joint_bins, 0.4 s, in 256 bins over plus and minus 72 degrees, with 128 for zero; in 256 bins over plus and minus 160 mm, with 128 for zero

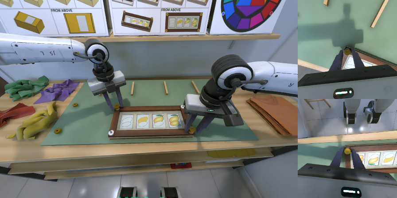R joints 98 50 -93 127 -84 90 -93, 348 -179 67, 0 0 -100, 17 99 0, 36. L joints 111 35 -113 98 -74 77 91, 470 161 67, 0 0 -100, 54 -84 0, 36. Torso joints 272. Base. Head 0 46. Camera 151 0 442, 70 0 -72, 0 -100 0

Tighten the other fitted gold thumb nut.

128 128 128 128 128 128 122 9 128 127 128 128 128 128 135 3 128 128 128 128 128 128
